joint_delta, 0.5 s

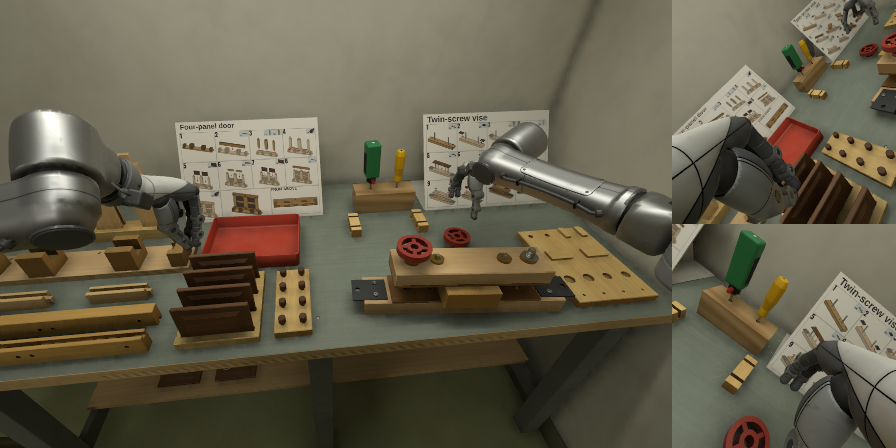R joints 68 53 -65 70 66 -52 30, 843 -349 939, 0 0 -100, 99 10 0, 85, tips 10 0 134, 26 101 135, 7 102 135, -10 43 71. L joints 59 78 -50 135 65 -70 55, 573 241 1052, 0 0 -100, -94 34 0, 0, tips 18 -45 134, 26 -55 135, 6 -53 135, -11 -45 65. Torso joints 701. Base. Head -1 37. Camera 143 -1 1414, 79 -2 -61, -2 -100 0

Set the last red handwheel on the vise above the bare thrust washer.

R475488498492480524506499t500500500i500500500m500500500r500500500 Lt500497499i499502499m500500500r500500500 B500500500 E499500
